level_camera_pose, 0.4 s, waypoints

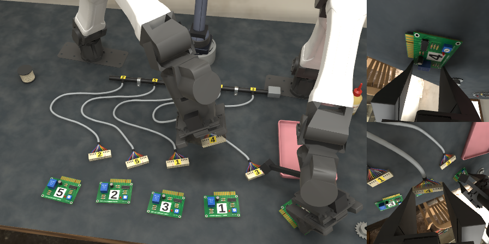R 55 694 503, 38 86 -33, 92 -37 10, 51. L 257 776 344, 28 86 -43, 84 0 54, 50. Camera 789, -1 79 62, 100 1 0
R514673376538586467592463510051 L564694336528586457584500554050

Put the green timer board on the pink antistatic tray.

R512661381560577478578438497047 L555675346497572430591531529045
